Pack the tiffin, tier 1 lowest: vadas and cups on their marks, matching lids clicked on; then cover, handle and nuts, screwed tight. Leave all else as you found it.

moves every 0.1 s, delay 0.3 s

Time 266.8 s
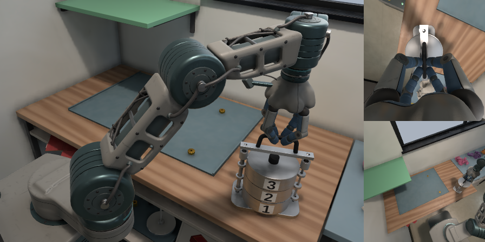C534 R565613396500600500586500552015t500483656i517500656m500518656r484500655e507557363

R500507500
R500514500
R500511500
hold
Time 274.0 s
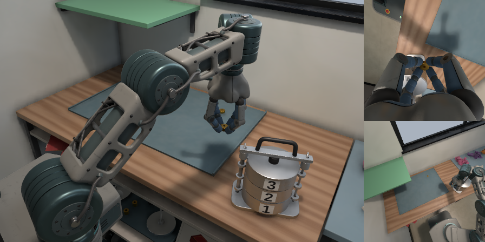C534 R533620417500600500584500554019t500482656i519500657m500519657r481500657e492562366

R514504485
R508507491
R502504496
hold
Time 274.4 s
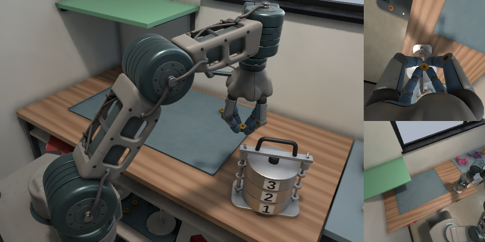C534 R543611404500600500585500553019t500482656i519500657m500519657r481500657e494554360

hold
hold
R500508500
R500516500
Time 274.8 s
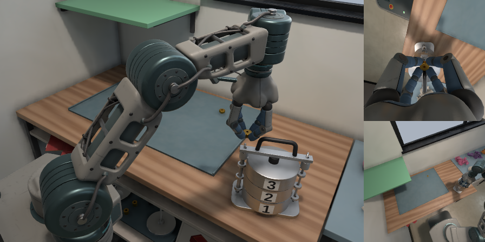C534 R545613401500600500585500552019t500482656i519500657m500519657r481500657e495557359

R500518500e508519501
R500514500e505514500
R500508500e502508500
hold
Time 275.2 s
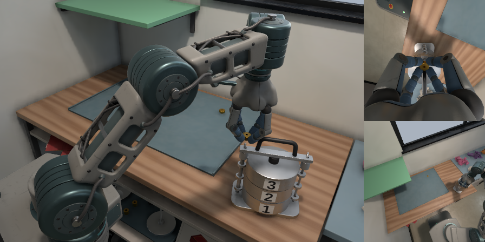C534 R545616401500600500585500552019t500482656i519500657m500519657r481500657e495560359

R500500500
Rt500507497i485499493r514499493
R500501500
R500503500
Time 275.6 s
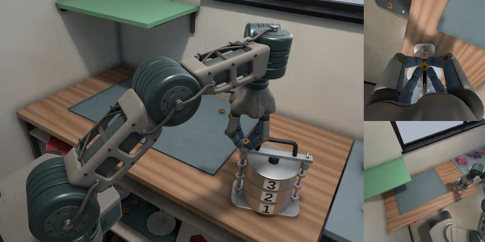C534 R545620401500600500585500552019t500482656i519500657m500519657r481500657e497564359

R500505500
R500504500
hold
hold
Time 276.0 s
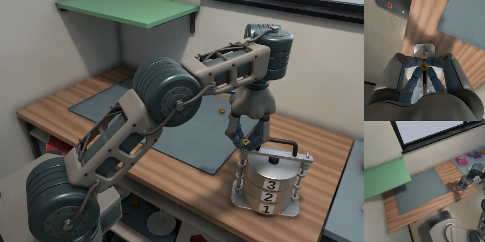C534 R545620401500600500585500552019t500481656i519500657m500519657r481500657e497564359

Rt500504499i492500497m500493497r507500497
Rt500501500i499500500m500501500r499500500
Rt500498500i502500500m500502500r498500500
Rt500496500i504500500m500504500r496500500
Rt500494500i506500500m500505500r494500500
Rt500495500i506500500m500505500
Ri504500500
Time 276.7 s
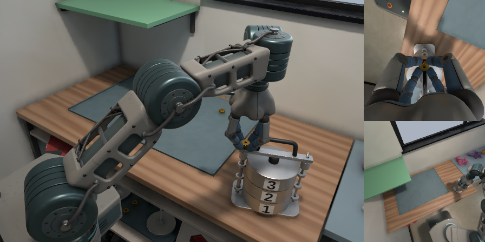C534 R545621401500600500585500552021t500481657i520500658m500520657r480500657e497565359

hold
R500494500
R500483500
R500477503
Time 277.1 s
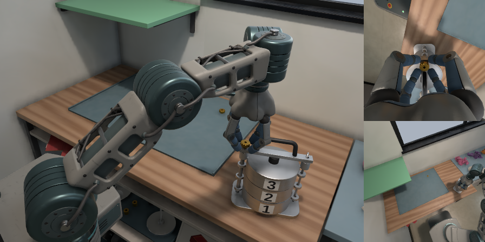C534 R545622401500600500585500552032t500474657i526500658m500526657r474500657e497565359

R501477507
R501484516
R501494527500499500500
R500505539500498500500
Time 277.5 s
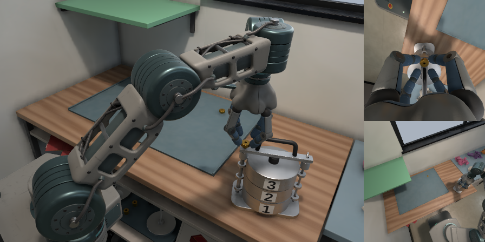C534 R546616401500600500585500552033t500474657i527500658m500526657r474500657e496560359

R499513547
R499517551
R498519552500499500500
R498520552
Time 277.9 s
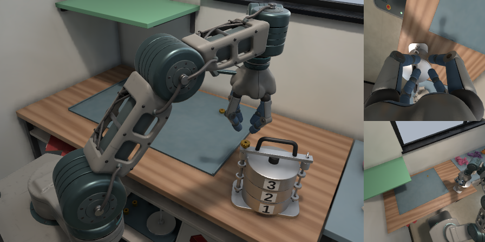C534 R546613412500600500584500554033t500474657i527500658m500526657r474500657e499556366

R499520552500499499500
R498520552
R498520552501499499500
R498520552501499500500
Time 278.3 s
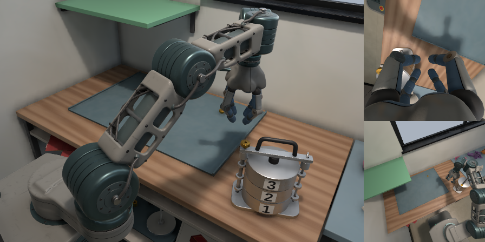C534 R546621434499600500584501554033t500474657i527500658m500526657r474500657e505564382

R499520551
R499520552501499499500t500499501
R498520552
R498520552501498499500
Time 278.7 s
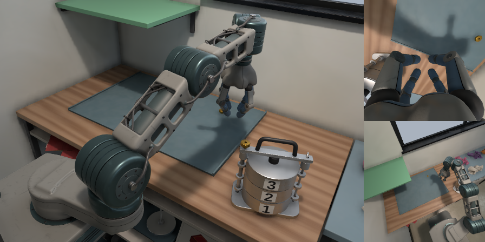C534 R546629456499600500583501556033t500474657i527500658m500526657r474500657e510572399

R498520552
R498520552
R498521552500499498500
R498522550
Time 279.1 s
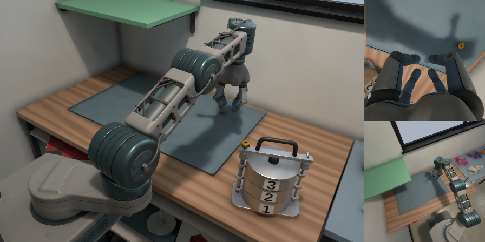C534 R546638478499600500582501557034t500473658i527500658m500526657r474500657e512581418

R499524547501499499500
R500525537501499499500
R502525523
R503519511500500499500
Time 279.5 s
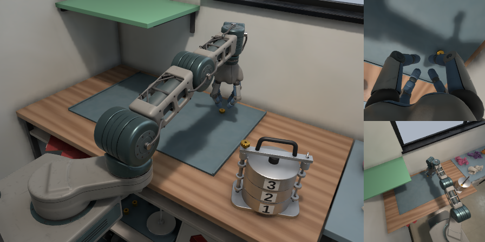C534 R546648500499600499581501558034t500473658i527500658m500526657r474500657e510590439

R504509503
hold
hold
R501499500
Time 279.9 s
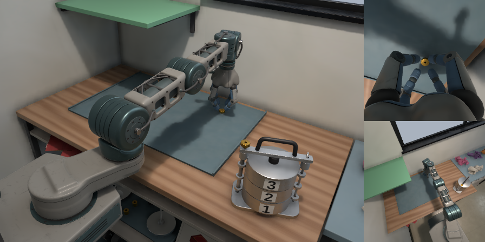C534 R546657511499600500581501559034t500473658i527500658m500526657r474500657e506600452

hold
hold
R500505500t500499500i501500500m500502501r498500501
R499510500
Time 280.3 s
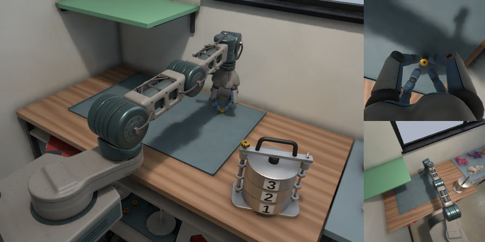C534 R546658511500600500581500559034t500473658i527500658m500526657r474500657e506602452

R499512500r499500500
R500509500r499500500
R500505501
R500502501
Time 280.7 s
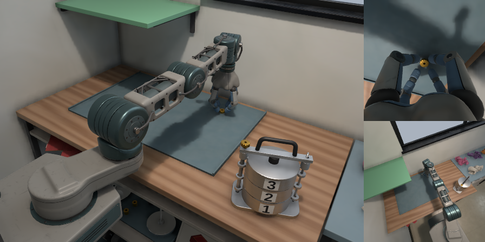C534 R546660511500600500581500559036t500472658i527500658m500527658r473500658e506604452

hold
hold
Rt500507500i494500500m500493500r507500500
Rt500513500i488500500m500487500r513500500
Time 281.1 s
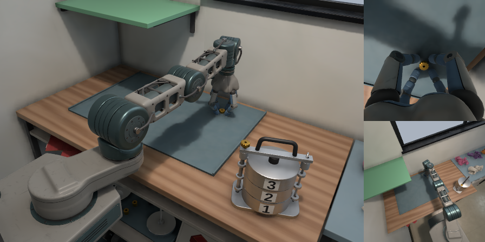C534 R546663511500600500581500559037t500472658i528500658m500528658r472500658e506606453

Rt500505499i496500499m500495499r505500499
Rt500505498i492500497m500492497r508500497
Rt500507496i489500495m500488494r511500494
Rt500509496i487500494m500486494r514500494
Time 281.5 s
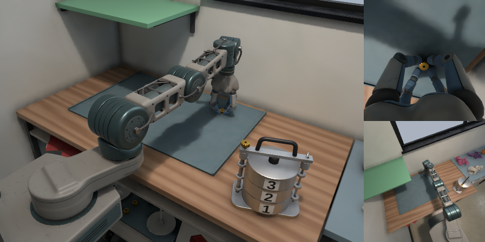C534 R546663511500600500581500559021t500480658i521500658m500521658r479500658e506607453

R500498499m500487494r513500494
R500490499t500506497i491500496m500490495r510500496
R501482497501499500500r509500496
R504475488501496500500
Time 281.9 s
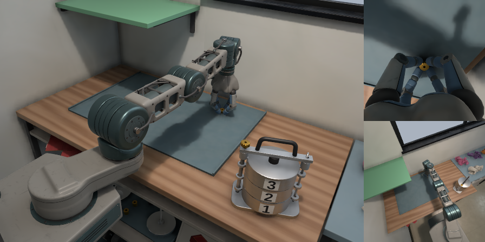C534 R546663511500600500581500559019t500481657i519500656m500519657r481500657e506607453

R510471476500492500500
R516471466499488502500t500507497i489500495m500489495r511500495
R519473461499485503500t500508497i488500494m500487494r513500494
R521475458499483503500t500509496i486500493m500486493r514500493
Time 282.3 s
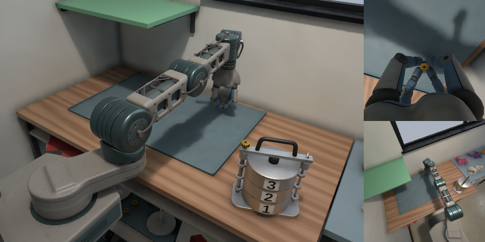C534 R547656509500600500579500561019t500481657i519500656m500519657r481500657e508600449

R522476456499483504500
R523477456498483504500
R520478459498484504500e493470490
R515484469499488503500e487477496
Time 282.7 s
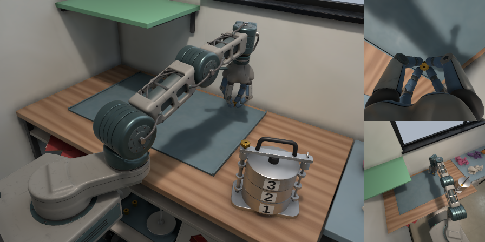C534 R555643491497600499562502578018t500482657i518500656m500519657r481500657e514586437

R508490479499492501500e490485499
R507492485499494500500e495492497
R508492486499494500500e498496498
R511491488499494500500t500505498i491500496m500490496r509500496e497504505
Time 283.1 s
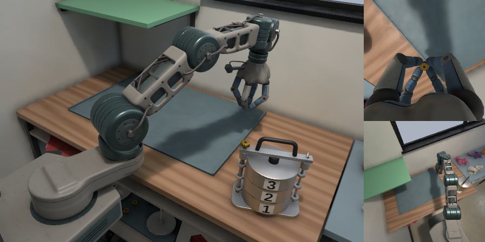C534 R561636476493600498546506589018t500482657i518500656m500519657r481500657e512572432

R510491488499494501500t500506497i489500495m500489495r511500495e492517518
R510487478500491502500t500507497i488500494m500487494r513500494e492516511
R511482467501487502500t500508496i486500493m500485493r514500493e502504491
R517482454501484501500e507489472
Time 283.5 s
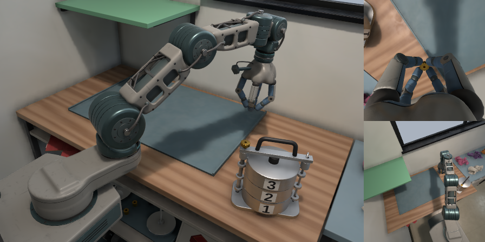C534 R565633468493600496537507593019t500481657i518500656m500519657r481500657e510569431

R517482448501484500500m500486493e506485469
R513482452501483499500e503487471
R512482453502483499500e502486472
R514483449502483499500e502486471
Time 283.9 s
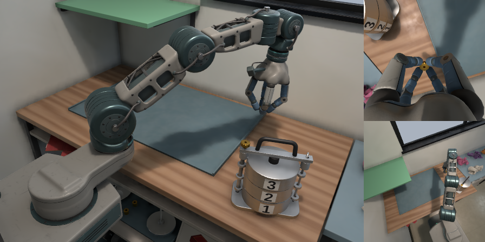C534 R570626452491600496517505598018t500482657i518500656m500519657r481500657e509571429

R513484449502483499500
R511484451501483498500
R512484451501484498500
R513485450502484498500
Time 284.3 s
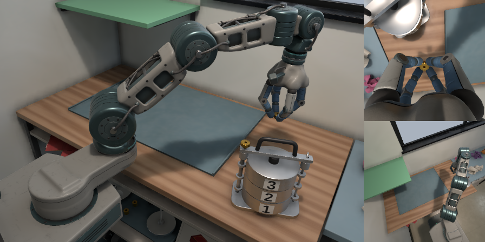C534 R575618431494600497492503600018t500482657i518500656m500519657r481500657e510564417

R512486450502483499500
R511490452501484499500
R510495458501486498500
R507503469501489498500
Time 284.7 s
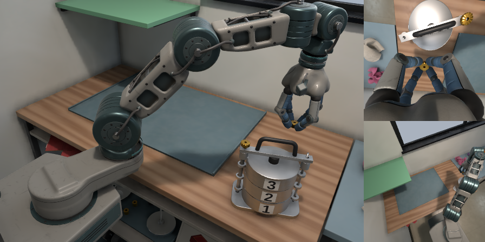C534 R579612409498600498468501595018t500482657i518500656m500519657r481500657e510558403

R505509478501493499500
R502509489
R501503497500499500500t500505498i490499495m500490495r510499495
Ri490499495r509499495
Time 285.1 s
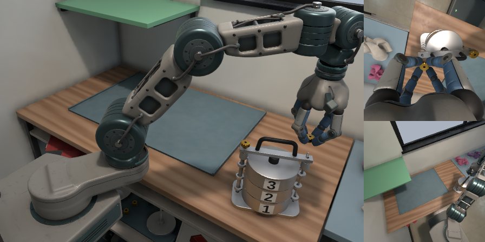C534 R582611393500600500450500587018t500482657i518500656m500519657r481500657e512555392

Ri490499495r509499495
R500501500i490499495r510499496
R500506502
R501513502
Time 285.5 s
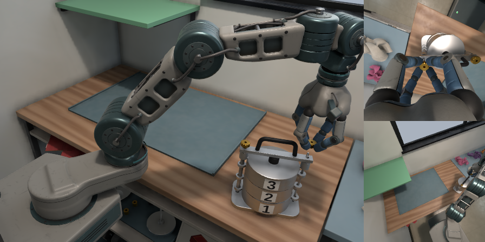C534 R583613391500600500449500586019t500481657i518500656m500519657r481500657e512557391

R501517502
R500516500
R500509499
R500505500i489499495r510499495
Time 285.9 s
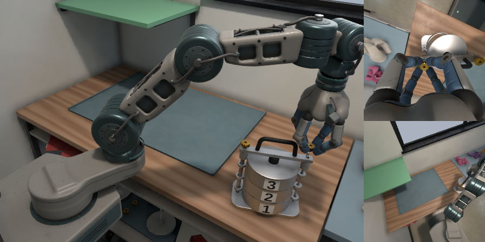C534 R583617392500600500449500586019t500481657i518500656m500519657r481500657e513559393

Rt500507497i488499494m499489495r512499494
Rt500508497i486499493m499487494r513499494
Ri485499493r514499494
R501500501i485499493r514499494
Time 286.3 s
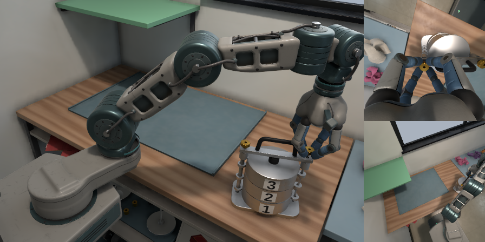C534 R583619392501600500449500586019t500481657i518500656m500519657r481500657e513563394

R501495501t500508496i485499492r514499493
R501495501i485499492m499487494r514498493
Rt500505498i489498495m499491496r510498495
Ri490499495m499491496r510498495
Ri490498495m499491496r510498495
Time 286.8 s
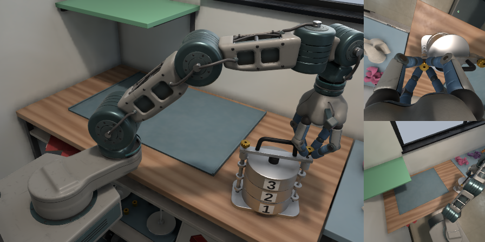C534 R583618392500600500449500586018t500481657i518500656m500519657r481500657e513562394

Ri490498495m499491496r510498495
R500504500i490498495m499491496r510498495
R500509500i490498495m499491496r510498495
R500508500i490498495m499491496r510498495
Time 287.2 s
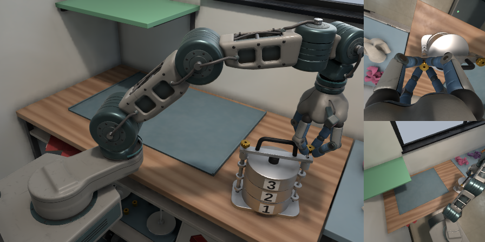C534 R583618392500600500449500586019t500481657i518500656m500519657r481500657e513561394

Ri490498495m499491496r510498495
Ri490498495m499491496r510498495
Ri490498495m499491497r510498496
Ri490498495m499491497r510498496
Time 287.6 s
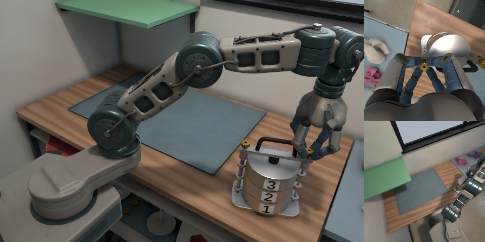C534 R583620392500600500449500586019t500481657i518500656m500519657r481500657e513564395

R500502500i490498495m499491496r510498495
R500505500i490498495m499491496r510498495
R500505500i490498495m499491496r511498495
Rt500506497i489498494m499490495r511498494
